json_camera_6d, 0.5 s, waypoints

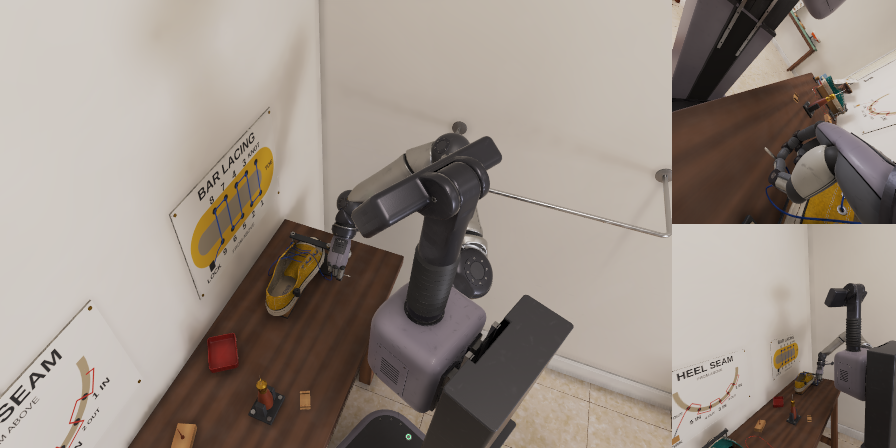R 12 138 1280, -5 70 71, -30 67 -68, 0, tips 15 33 91, 17 43 92, 6 38 54, -8 37 47. Base. Camera 1098, 0 -69 -73
{"arm": {"position": [0.012, 0.138, 1.280], "rotation": [0.954, 0.242, -0.176, -0.296, 0.672, -0.679], "gripper": 0.000, "thumb": [0.015, 0.033, 0.091], "index": [0.017, 0.043, 0.092], "middle": [0.006, 0.038, 0.054], "ring": [-0.008, 0.037, 0.047]}, "base": [0.000, 0.000, 0.000]}

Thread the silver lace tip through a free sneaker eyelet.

{"arm": {"position": [-0.060, 0.063, 1.234], "rotation": [0.940, 0.230, -0.253, -0.342, 0.639, -0.689], "gripper": 0.000, "thumb": [0.017, 0.047, 0.082], "index": [0.018, 0.031, 0.083], "middle": [0.006, 0.038, 0.053], "ring": [-0.008, 0.037, 0.047]}, "base": [0.000, 0.000, 0.000]}
